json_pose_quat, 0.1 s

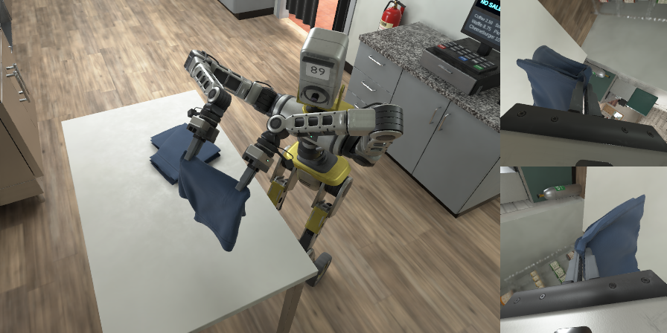R 501 -179 1163, 78 9 -61, -61 -2 -79, 7. L 491 24 1164, 79 -2 -62, 62 3 79, 5. Base. Camera 1009 449 1937, -56 -42 -72, -63 77 3
{"right": {"position": [0.501, -0.179, 1.163], "rotation": [0.336, -0.657, 0.612, -0.283], "gripper": 0.007}, "left": {"position": [0.491, 0.024, 1.164], "rotation": [0.320, 0.631, 0.641, 0.298], "gripper": 0.005}, "base": [0.000, 0.000, 0.000]}

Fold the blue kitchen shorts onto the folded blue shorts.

{"right": {"position": [0.501, -0.181, 1.163], "rotation": [0.334, -0.656, 0.613, -0.287]}, "left": {"position": [0.491, 0.026, 1.164], "rotation": [0.319, 0.627, 0.643, 0.303], "gripper": 0.000}, "base": [-0.023, -0.002, 0.109]}
